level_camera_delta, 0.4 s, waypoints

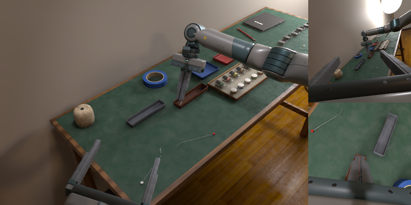R 69 758 935, -25 88 -40, -85 0 52, 4. L -88 508 425, 23 7 97, 95 21 -24, 128. Camera 801, -3 64 77, 100 5 0

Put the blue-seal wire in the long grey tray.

R501526500499501501503 L500500501
